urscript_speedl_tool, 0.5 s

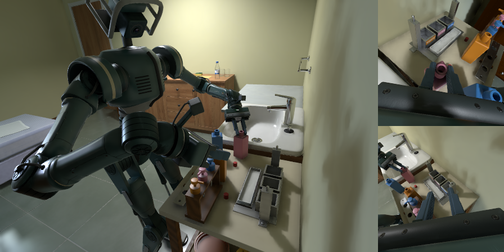R 51 260 405, 72 53 45, 53 0 -85, 30. L 204 420 802, 4 58 -82, -100 1 -4, 23. Base. Camera 546, -3 42 91, 100 8 0

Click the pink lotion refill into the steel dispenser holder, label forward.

speedl(in_tool([0.000, 0.000, 0.000, 0.00, 0.00, 0.00]), a=5) # right
rq_move(186) # right
speedl(in_tool([0.080, -0.009, 0.015, 0.08, 0.00, -0.06]), a=5) # left
rq_move(222) # left
set_base([0.000, 0.000, 0.000])
